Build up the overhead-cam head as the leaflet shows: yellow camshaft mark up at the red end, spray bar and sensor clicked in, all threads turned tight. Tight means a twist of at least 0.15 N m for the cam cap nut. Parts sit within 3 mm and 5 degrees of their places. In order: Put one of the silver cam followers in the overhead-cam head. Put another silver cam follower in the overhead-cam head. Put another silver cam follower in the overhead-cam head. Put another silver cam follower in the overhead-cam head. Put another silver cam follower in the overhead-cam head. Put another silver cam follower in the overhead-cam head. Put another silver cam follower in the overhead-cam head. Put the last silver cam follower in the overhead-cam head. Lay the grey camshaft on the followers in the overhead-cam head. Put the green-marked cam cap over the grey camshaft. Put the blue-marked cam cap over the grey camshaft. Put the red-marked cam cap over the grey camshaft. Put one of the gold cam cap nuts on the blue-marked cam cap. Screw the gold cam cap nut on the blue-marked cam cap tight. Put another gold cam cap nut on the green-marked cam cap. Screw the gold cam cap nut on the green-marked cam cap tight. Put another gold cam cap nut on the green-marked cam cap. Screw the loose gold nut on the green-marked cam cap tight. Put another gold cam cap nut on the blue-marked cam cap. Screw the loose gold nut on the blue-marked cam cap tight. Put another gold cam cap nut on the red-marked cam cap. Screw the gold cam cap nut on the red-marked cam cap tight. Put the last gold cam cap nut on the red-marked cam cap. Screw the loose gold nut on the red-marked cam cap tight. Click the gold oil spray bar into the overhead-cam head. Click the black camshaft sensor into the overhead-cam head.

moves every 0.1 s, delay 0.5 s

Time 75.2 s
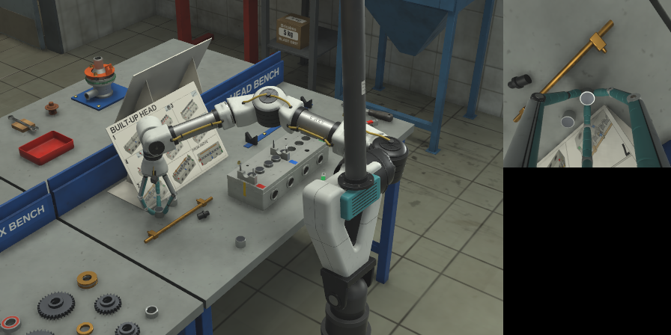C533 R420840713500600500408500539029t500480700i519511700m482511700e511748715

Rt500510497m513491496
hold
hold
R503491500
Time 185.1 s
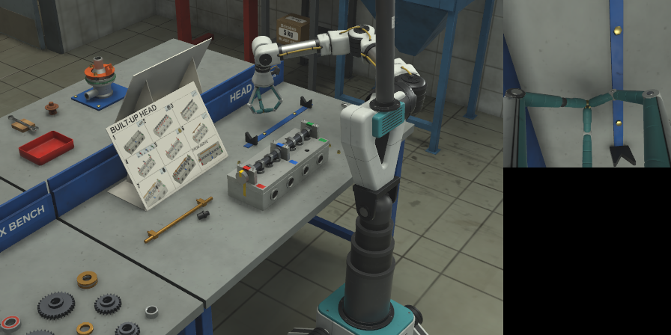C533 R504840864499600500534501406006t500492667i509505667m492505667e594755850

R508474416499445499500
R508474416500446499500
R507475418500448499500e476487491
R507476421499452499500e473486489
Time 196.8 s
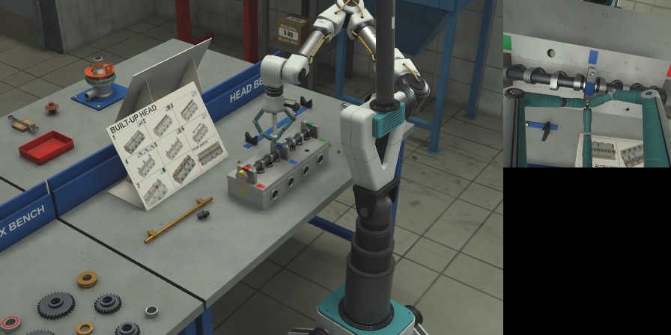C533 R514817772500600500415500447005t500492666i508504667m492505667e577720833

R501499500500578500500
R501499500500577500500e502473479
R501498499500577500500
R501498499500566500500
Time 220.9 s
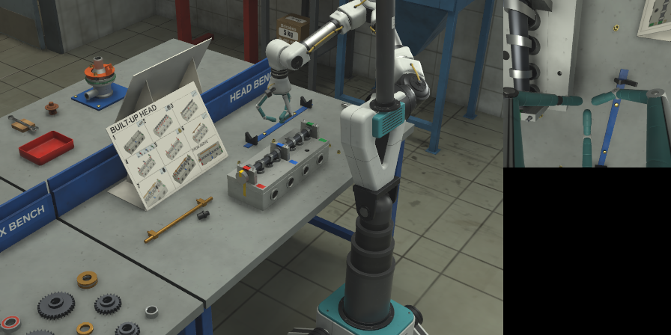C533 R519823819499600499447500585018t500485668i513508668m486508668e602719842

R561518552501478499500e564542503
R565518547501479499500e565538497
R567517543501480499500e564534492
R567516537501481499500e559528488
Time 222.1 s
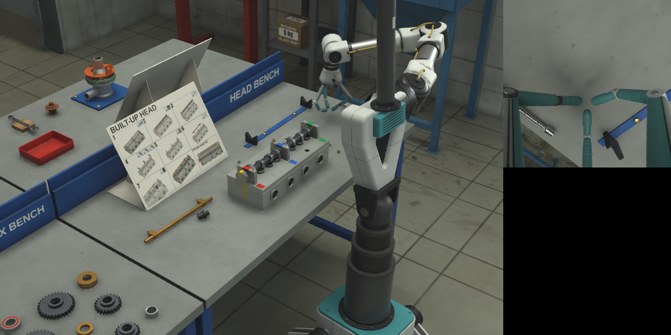C533 R571841871499600499405499532018t500485668i513508668m486508668e657750846

R504504503
R501501500
R500499499501500500500
R500499499
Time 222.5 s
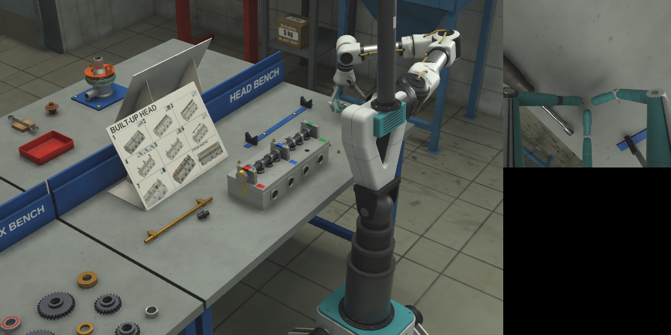C533 R582844876499600500403499524018t500485668i513508668m486508668e667756841

hold
hold
hold
hold
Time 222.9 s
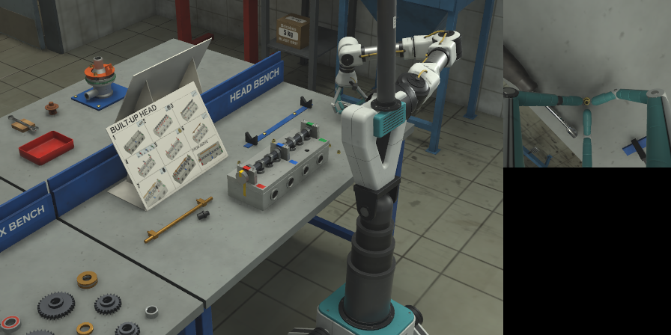C533 R585847878500600500402500521018t500485668i513508668m486508668e668757841

hold
R499497498
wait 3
R500504500500507500500
R500509502500513500500
R500512502500513500500
R500511501
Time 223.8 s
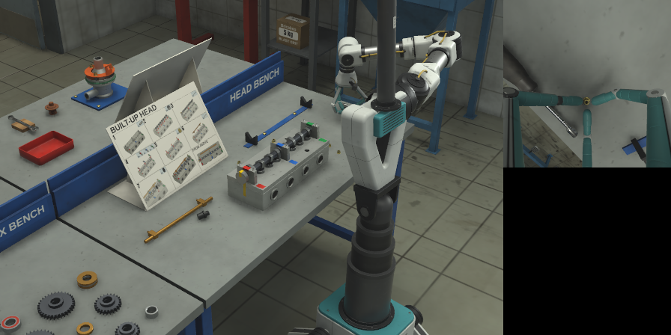C533 R585847878500600500402500521018t500485668i513508668m486508668e668757841

R500507499
hold
hold
Rt500503500i497498500m503498500
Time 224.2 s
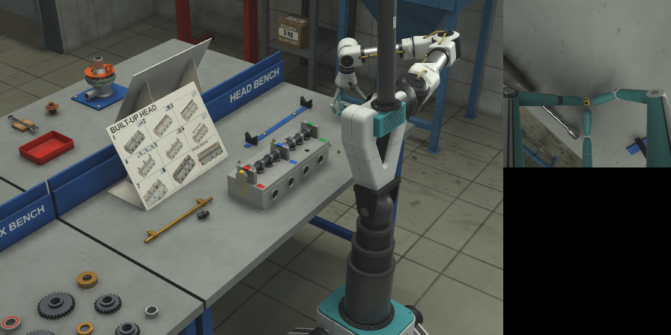C533 R585848878500600500404500527018t500485668i513508668m486508668e667757841

Rt500505500i496497500m504497500
Rt500505500i495497500m504497500
Rt500505500i495498500m505498500
Rt500505500i495498500m505498500
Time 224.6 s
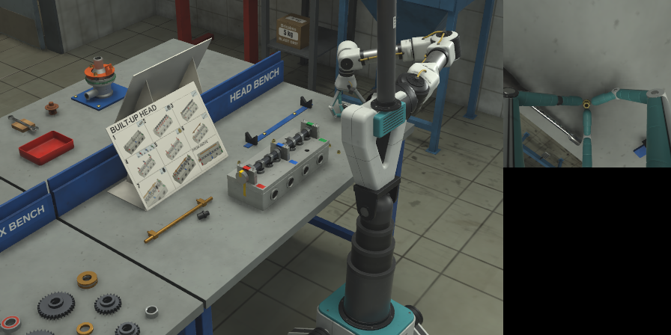C533 R585851879500600500406500534018t500485668i513508668m486508668e667757841

Rt500501498i498499498m502499498
Rt500503497i495497496m504497496
Rt500505495i493495494m507495494
hold
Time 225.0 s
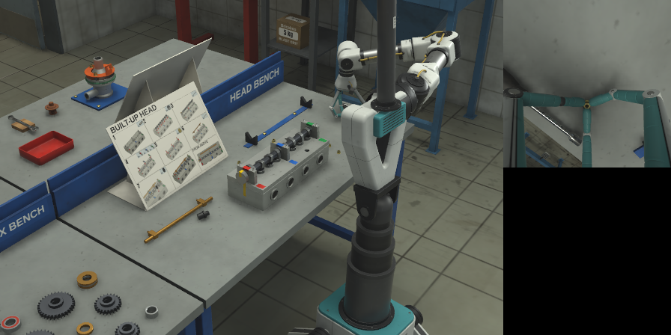C533 R585851879500600500406500534009t500489668i509505668m490505668e667757841

Rt500505497m507496496
hold
hold
R500491499
R500483499
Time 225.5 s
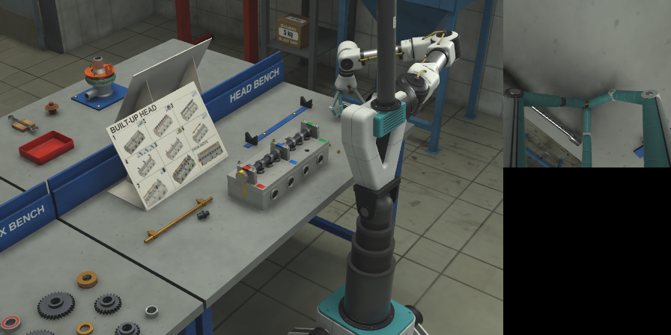C533 R585851879500600500406500534006t500491667i508504667m491504667e667757841

R500472499
R500463498
R500454498
R500447498
R500446499
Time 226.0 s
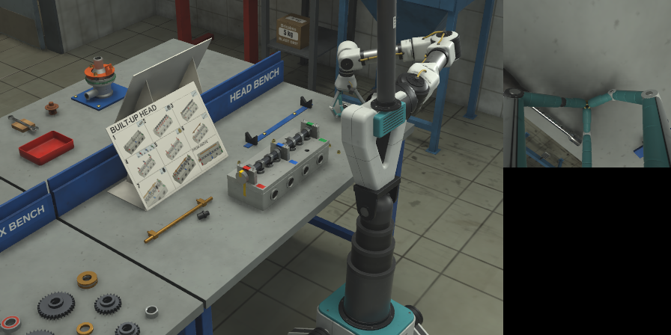C533 R585851879500600500406500534006t500491666i508504667m491504667e667757841

R500447499
R500452499e498490499
R500457498e498490499
R500464498e498490500
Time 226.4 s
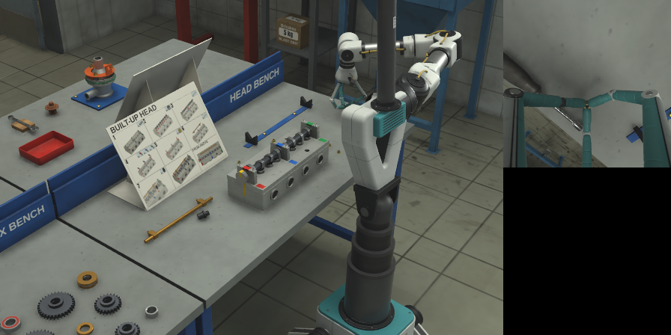C533 R585843879500600500406500534006t500491666i508504667m491504667e668756840

R500472498
R500482499
hold
hold
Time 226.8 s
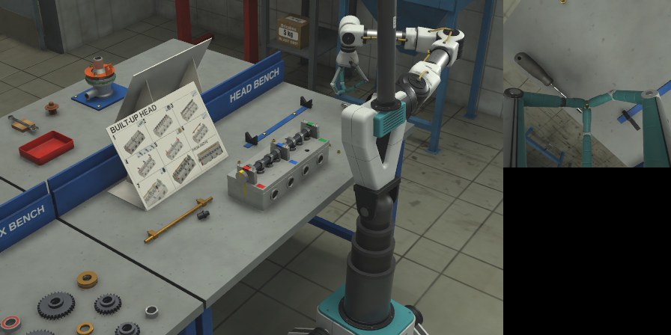C533 R585826879500600500406499534006t500491666i508504667m492504667e669754840

hold
hold
B499502500
B495509500
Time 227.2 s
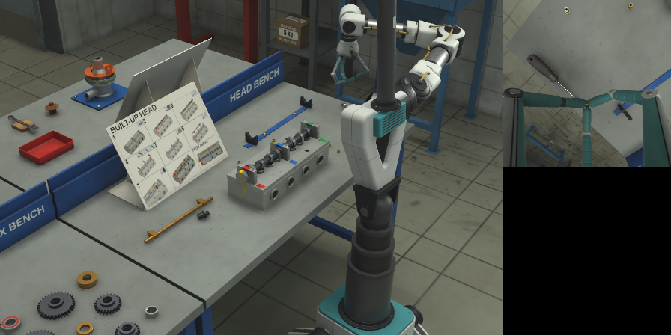C533 R585815879500600500406500534006t500491666i508504667m492504667e668751840

B489520500
B482531500
B477540500
B473547500
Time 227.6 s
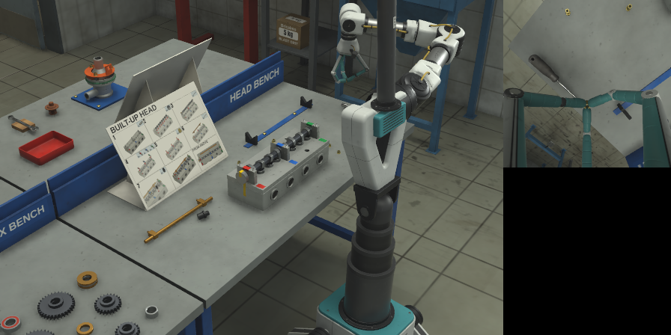C533 R585814879500600500406500534006t500491666i508504667m492504667e668751840

Rt500504499i493496496 B470552500
B468555500
B468556500
B468555500
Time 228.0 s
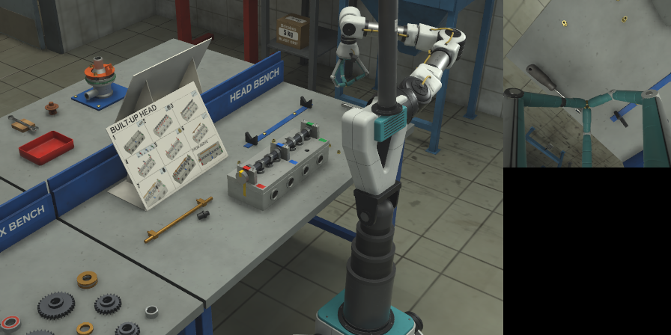C533 R583815869500600500406500534006t500491666i508504667m492504667e666751832

B469552500
B472548500
B476542500
B480534500
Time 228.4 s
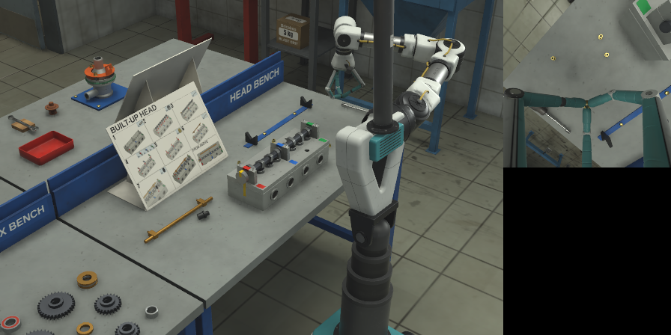C533 R577814845500600500406500534006t500491667i508504667m492504667e660750807

B486525500
B492514500
B495507500
B490509501
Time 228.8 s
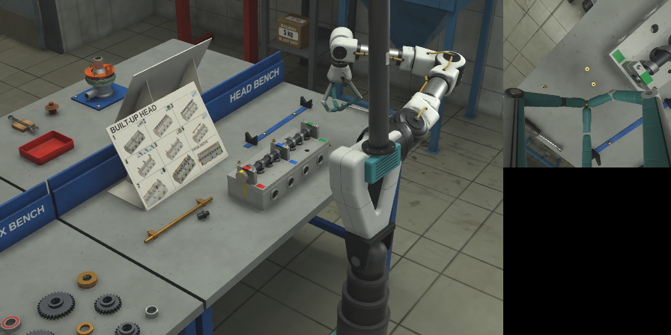C533 R571814817500600500406500534006t500491667i508504667m492504667e655751781

B479518501
B468528500
B462534500
B462535501
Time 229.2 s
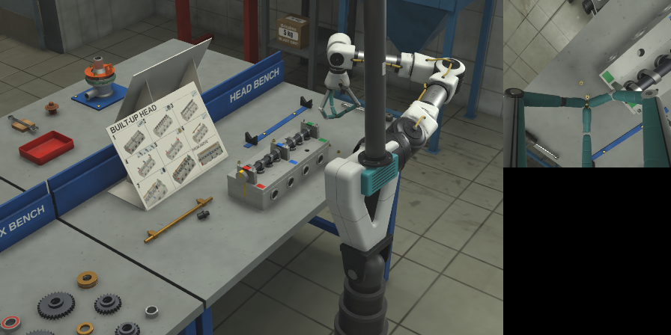C533 R568814806500600500406500534006t500491667i508504667m492504667e652751768

R497497497 B467529501
B478518500
B490506500
hold
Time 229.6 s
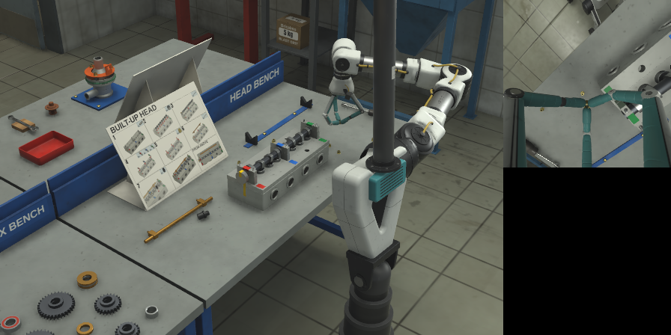C533 R571815798499600499406500534006t500491667i508504667m492504667e653751758

hold
hold
hold
hold
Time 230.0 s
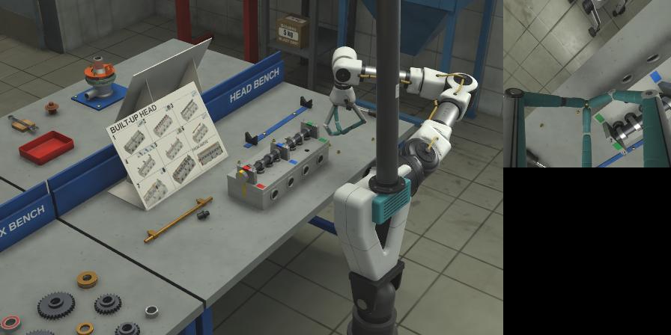C533 R570813776500600501406500533006t500491667i508504667m492504667e654751739

hold
hold
hold
hold
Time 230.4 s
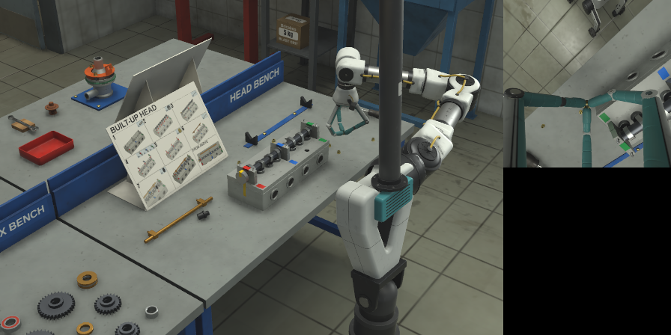C533 R573815779500600500406500534006t500491667i508504667m492504667e656751739

R497494502500488500500t500505497m507497496
R493490507500474500500
R488490512500455500500
R485493516500442500500
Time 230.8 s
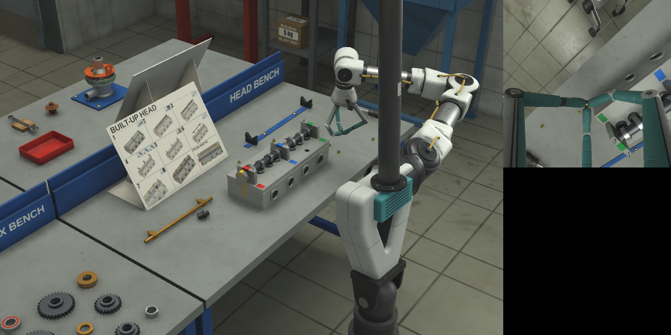C533 R571814778500600500406500533006t500491667i508504667m492504667e655751739

R483496518500432500500e480491509
R483497518500428500500e479490509
R483498518501427500500e480491508
R484499517501427500500e478493509
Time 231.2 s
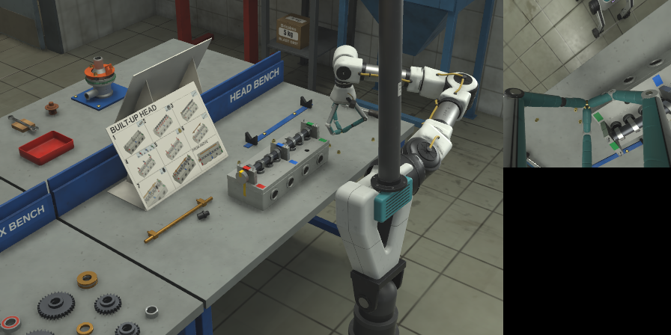C533 R570812779500600500402500518006t500491666i508504667m492505667e654750740

R485500517501426500500e480496508
R484499517501426500500e479496508
R484499517501426500500e478496508
R483500518500426500500e476497508
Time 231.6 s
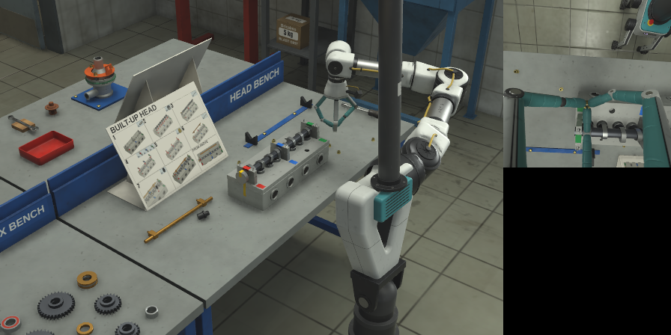C533 R565811785500600499415500447006t500491666i508504667m492505667e647747743

R482501519500426500500e474497508
R483503519500429500500e474499508
R486506516501441501500e479501507
R489509511501457501500
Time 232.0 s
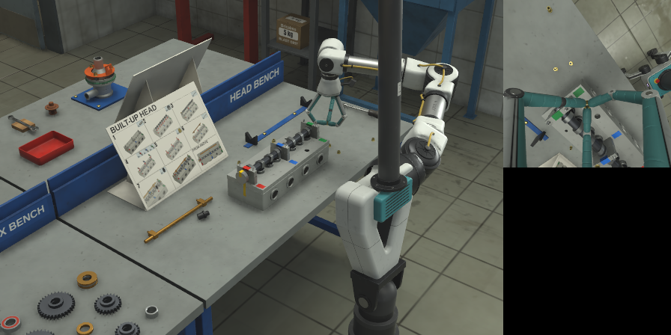C533 R560812791500600500481500402006t500491666i508504667m492505667e641745745

R494507505501474501500
hold
hold
R500499499
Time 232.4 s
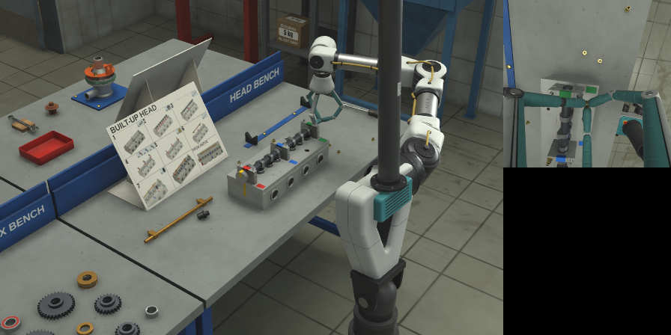C533 R554813798501600499558499418006t500491666i508504667m492505667e632743748

hold
hold
R500499498500492500500
R499500498500484499500
